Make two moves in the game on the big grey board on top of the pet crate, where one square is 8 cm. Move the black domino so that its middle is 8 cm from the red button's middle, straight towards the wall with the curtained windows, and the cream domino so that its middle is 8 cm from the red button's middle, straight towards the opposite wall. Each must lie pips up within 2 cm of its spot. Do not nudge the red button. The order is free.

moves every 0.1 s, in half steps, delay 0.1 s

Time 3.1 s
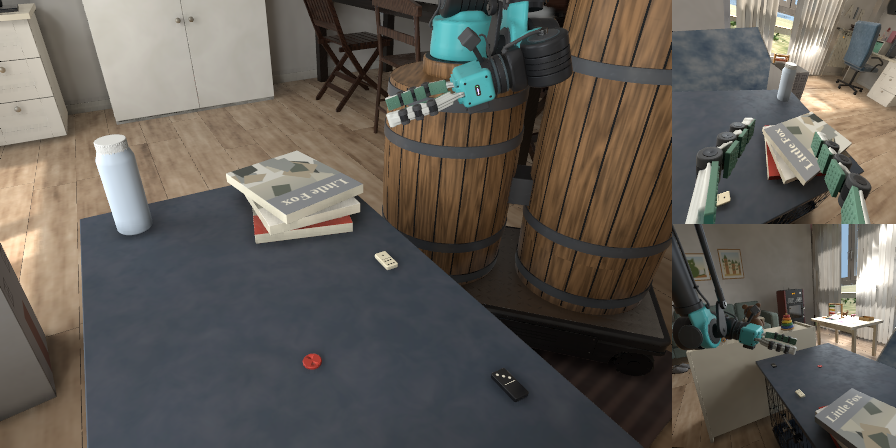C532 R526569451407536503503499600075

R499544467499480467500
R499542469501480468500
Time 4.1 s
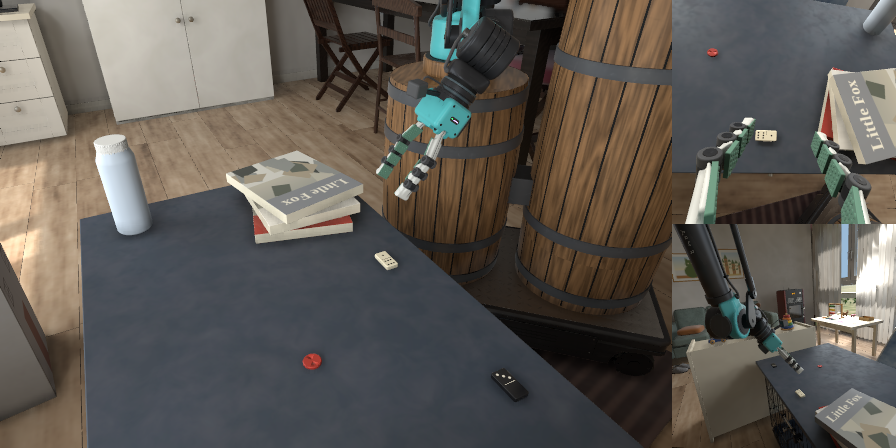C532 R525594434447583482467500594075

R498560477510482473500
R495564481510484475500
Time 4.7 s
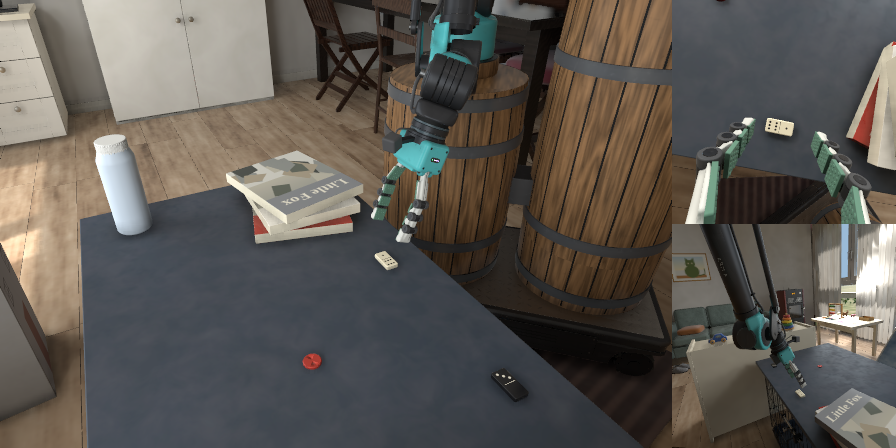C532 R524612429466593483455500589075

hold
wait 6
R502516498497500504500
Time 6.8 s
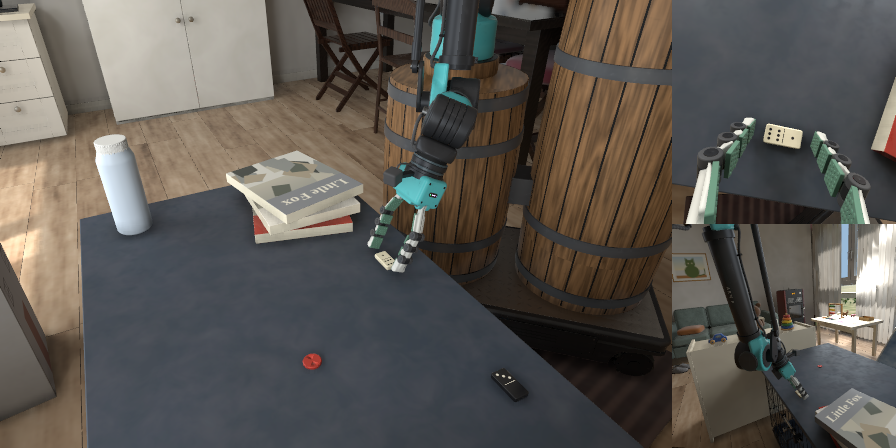C532 R522627427461590480455500589070

R500496502500500500460
R500496502500500500460
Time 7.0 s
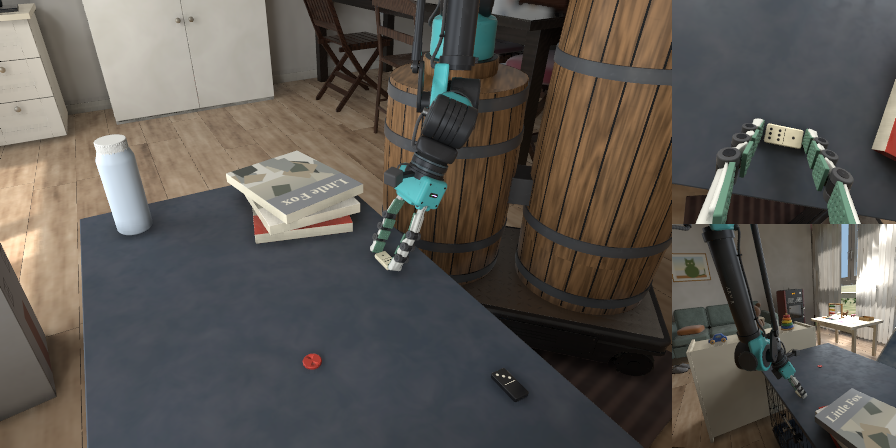C532 R522627427461590480455500589048

R502498500500500500490
R502498500500500500490
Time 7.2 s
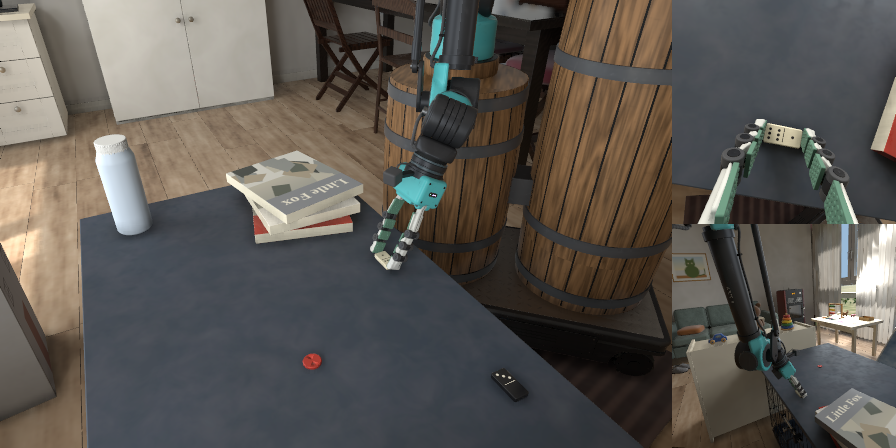C532 R522626427461590480455500589047

R500496502500500502490
R500486502
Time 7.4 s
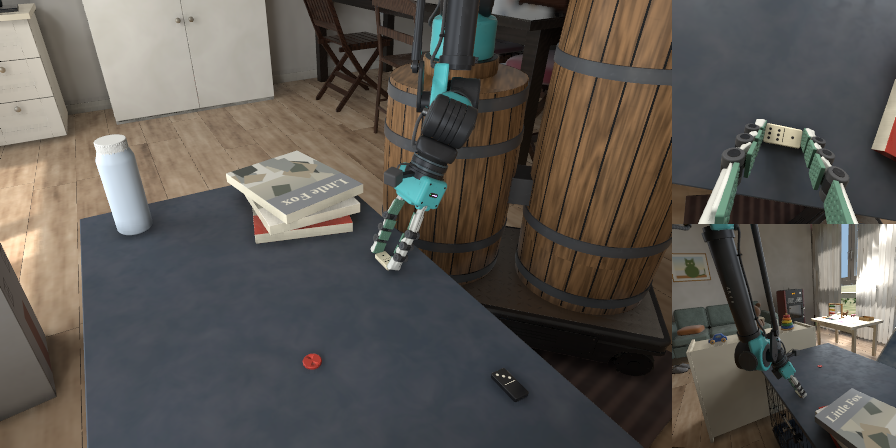C532 R522627427461590481455500589047

R500476500
R500464498
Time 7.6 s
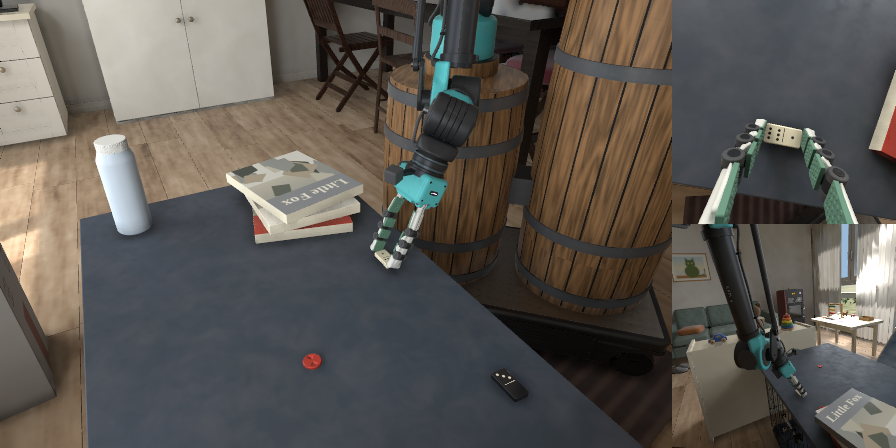C532 R522625427461590480455500589047

R499458496
R499464496
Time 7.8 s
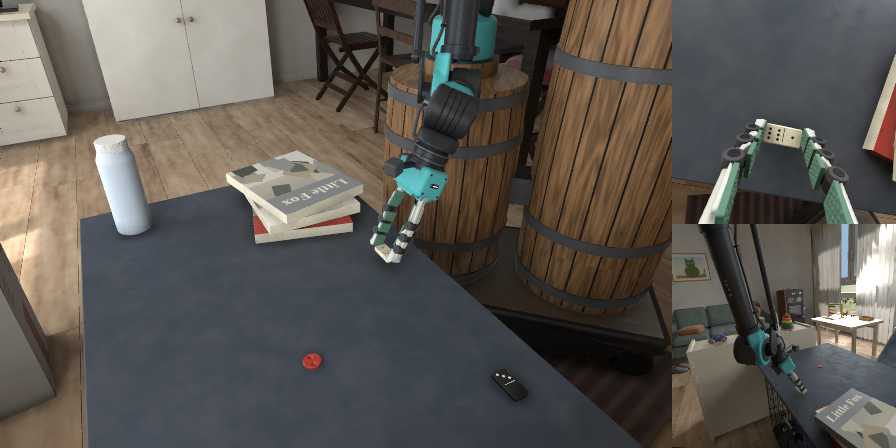C532 R522621427461590481455499589047

R499474494498500500500
R501484496
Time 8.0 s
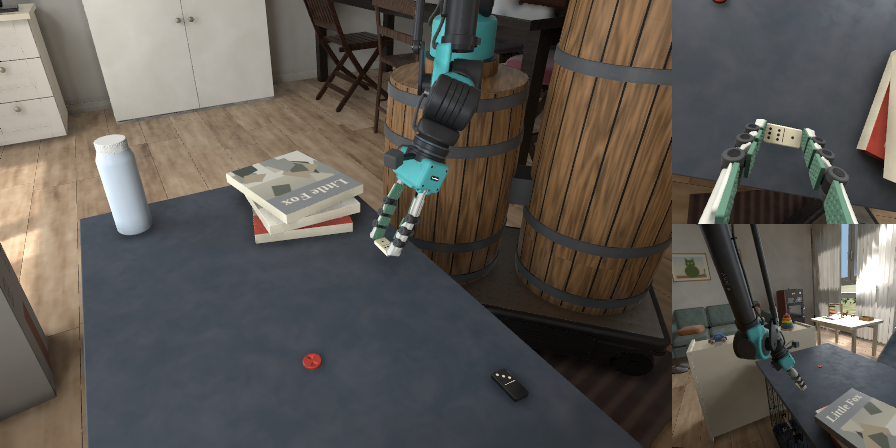C532 R522617426461590481455500589047

hold
hold
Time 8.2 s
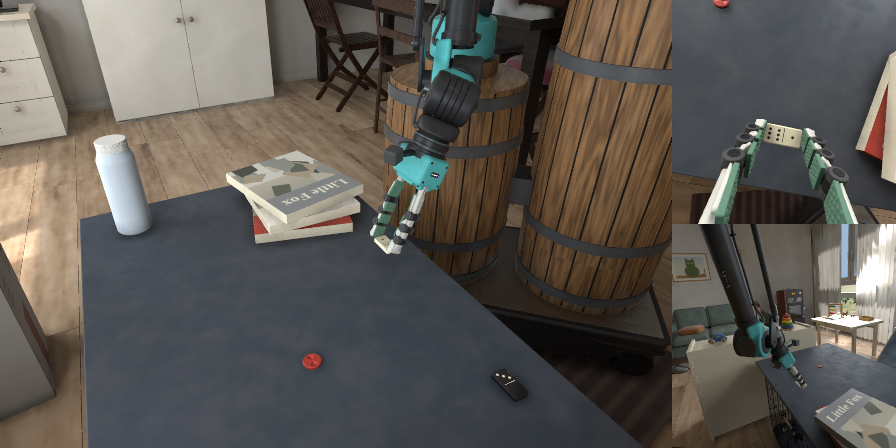C532 R522616426461590480455500589047

hold
R497492483
R490488460
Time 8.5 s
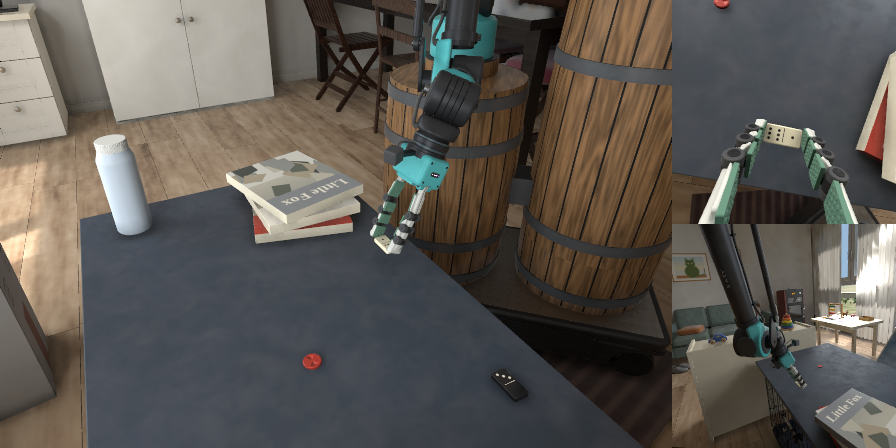C532 R522616425461590480455500589047

R482484434
R478482413
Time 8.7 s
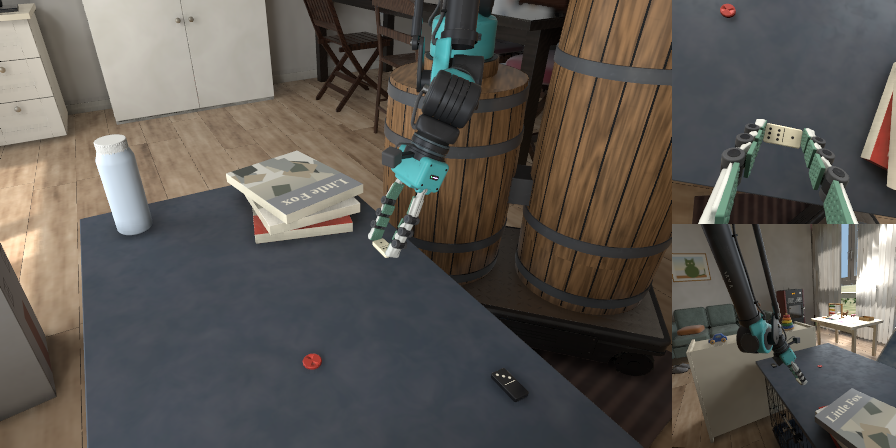C532 R520615419461590480455500589047

R475486403
R476492399
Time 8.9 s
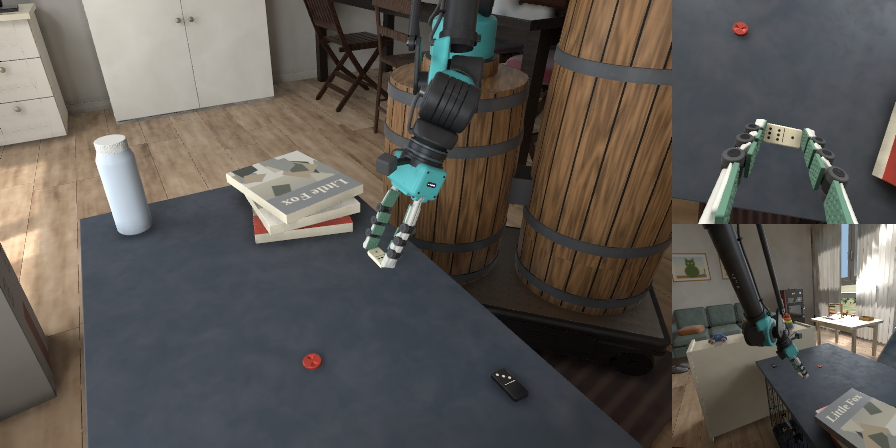C532 R517613409461590481455499589047

R474500399498502502500
R476508401
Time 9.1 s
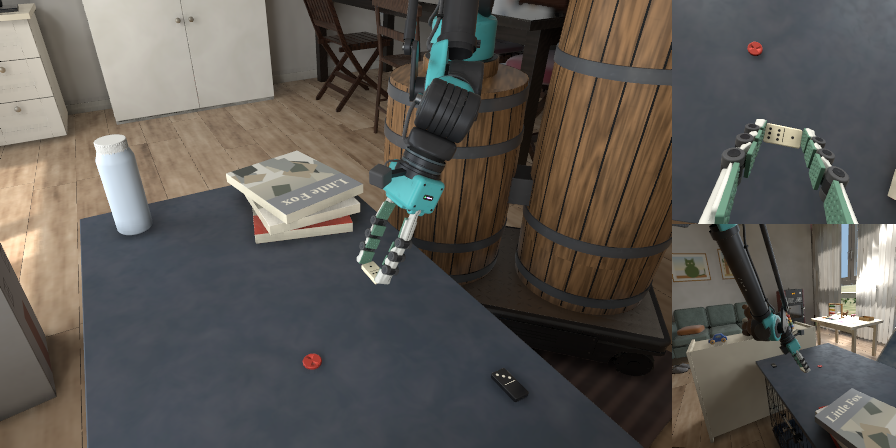C532 R515613398461590481455499589047

R478520409
R480532422
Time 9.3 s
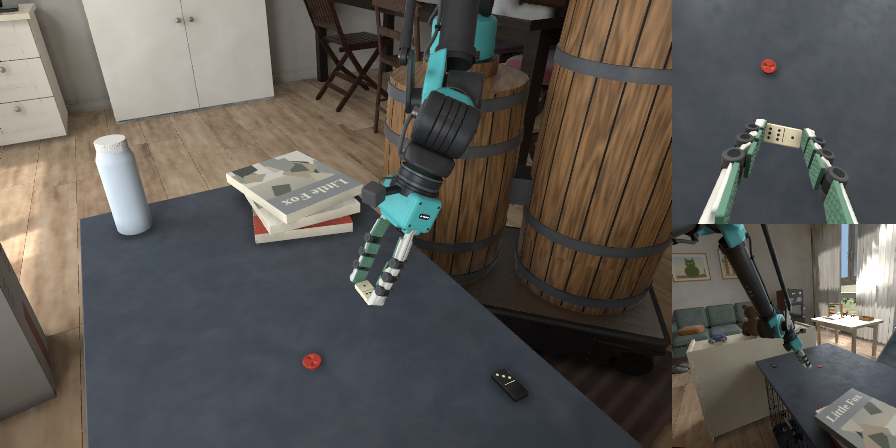C532 R512615387461590482456499590047

R485540445
R491544466
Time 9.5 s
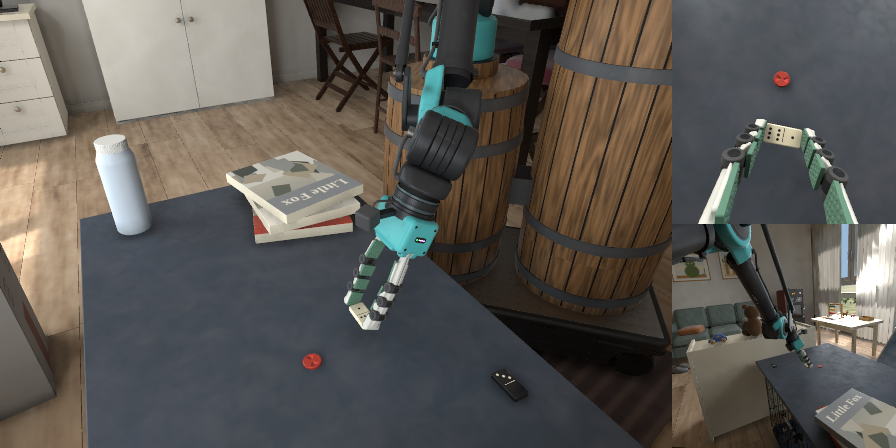C532 R509619379461590482456499590047

R496536485
R501524496
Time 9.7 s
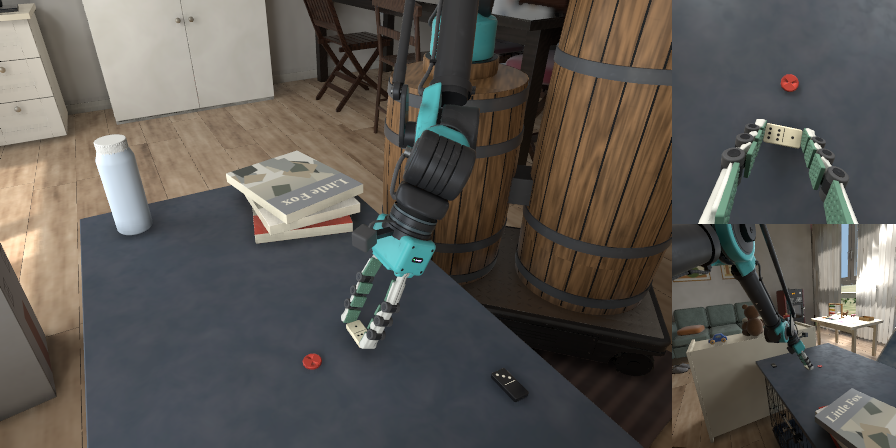C532 R509624376461590481456500590047

R502512500
hold
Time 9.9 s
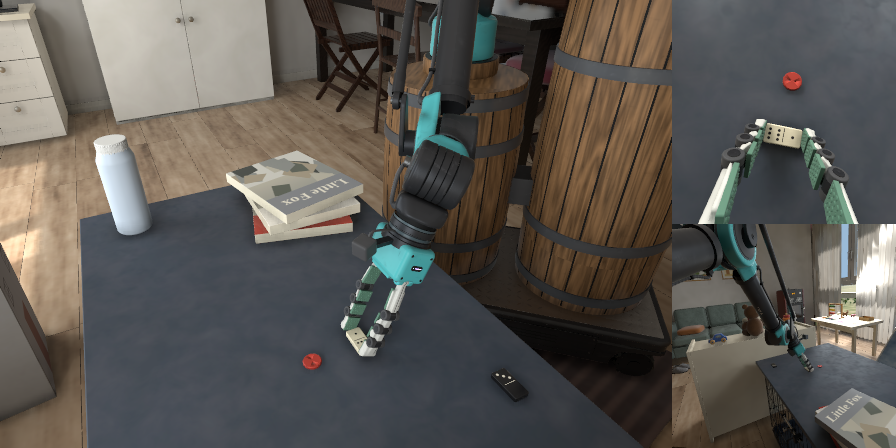C532 R509626376460590481456500590047

hold
R500498500500500500527
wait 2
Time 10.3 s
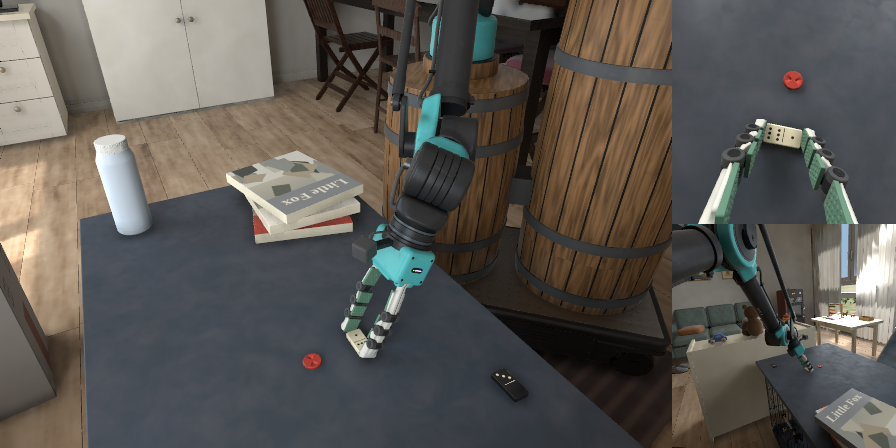C532 R509627375461590481456500590047

hold
hold
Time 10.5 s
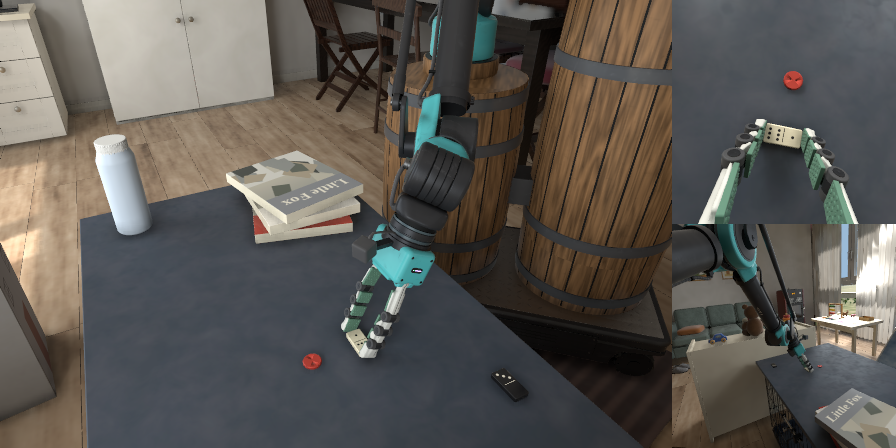C532 R509627375461590481456500590047

hold
hold
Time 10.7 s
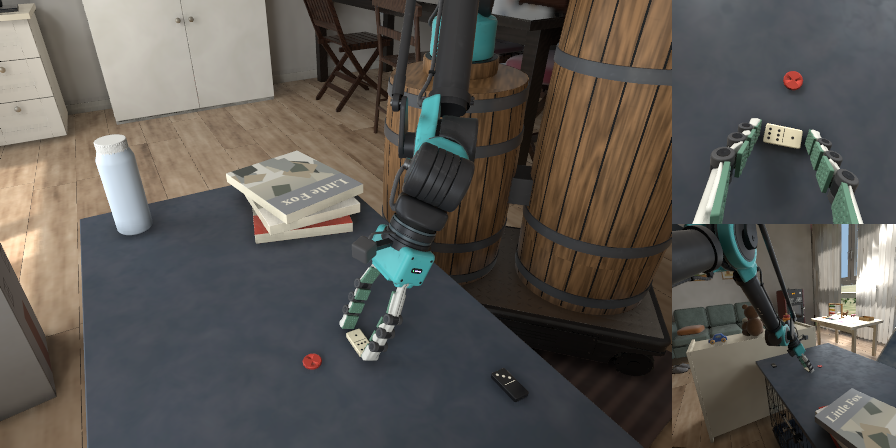C532 R509627375461590481456500590066

hold
R502494502
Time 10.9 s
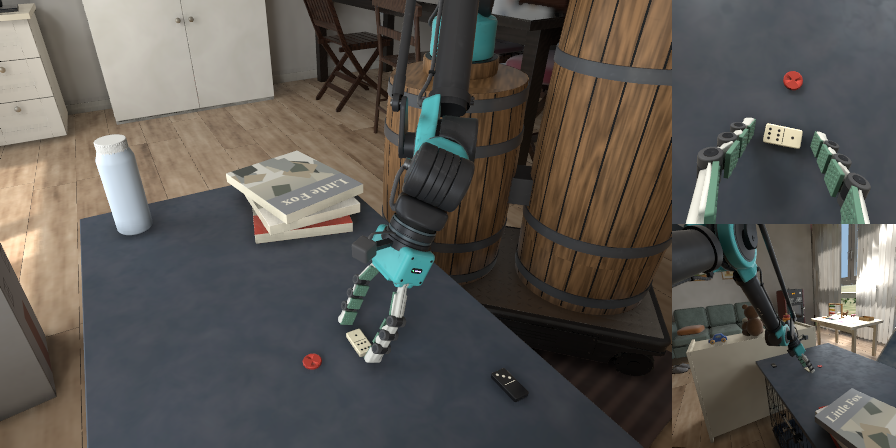C532 R509627375461590481456500590074

R506478503
R514458500
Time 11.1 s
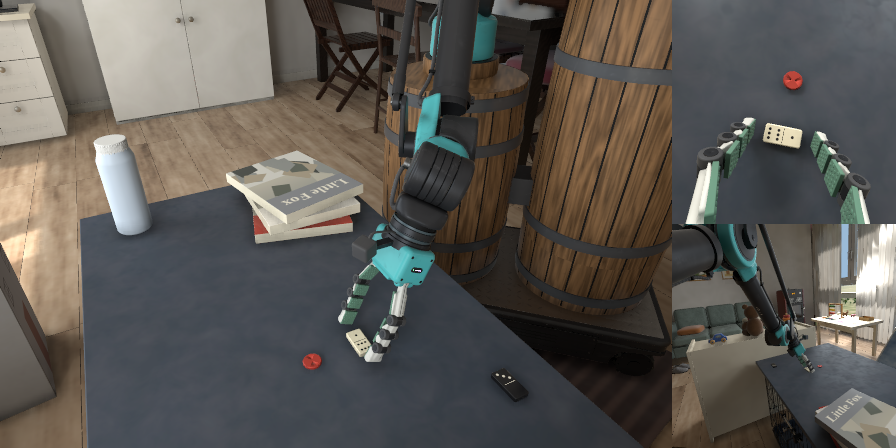C532 R509626376461590481456500590074

R535442496500500502500
R558434489497500506500
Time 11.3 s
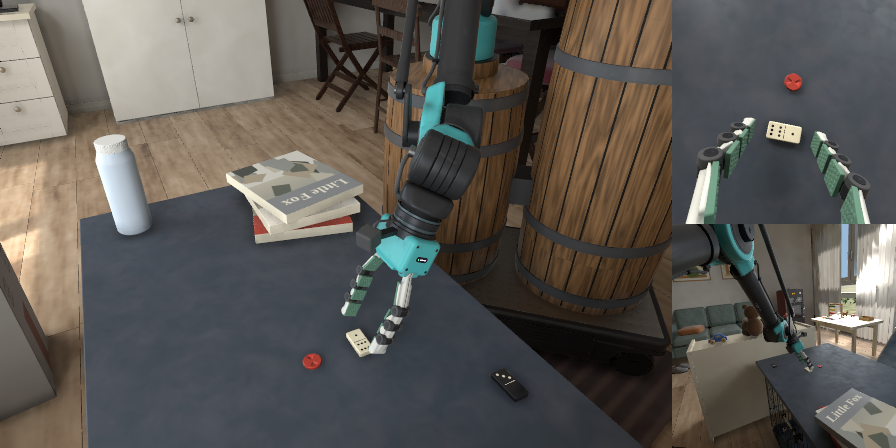C532 R511621375460590481456500590074

R578444478494500509500
R590462472494500511500
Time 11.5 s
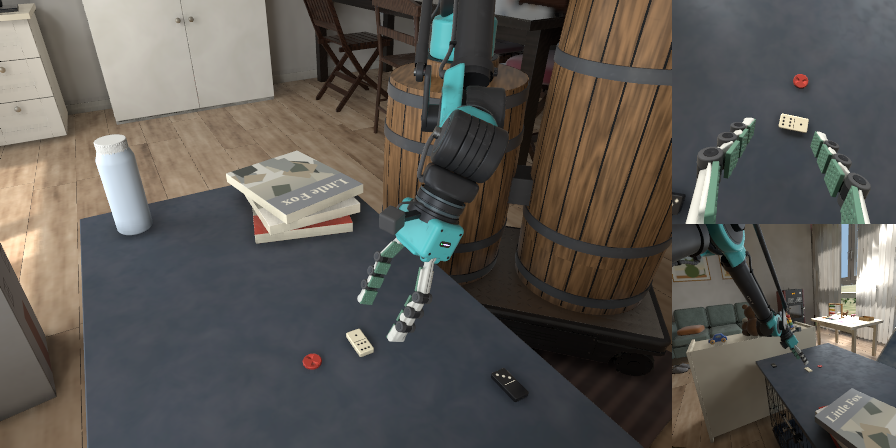C532 R518614374458588479456500590074

R595478467494500511500
R597486465494498511500
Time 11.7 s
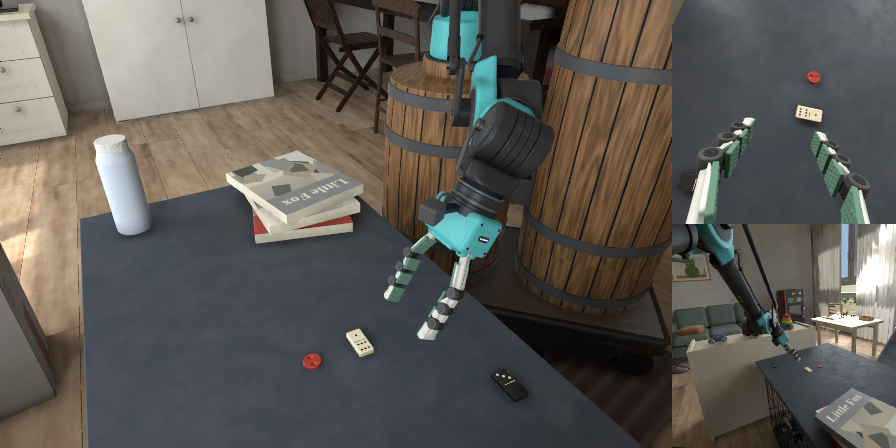C532 R529611370454586478456500590074

R599496465494498513500
R597504465494500513500
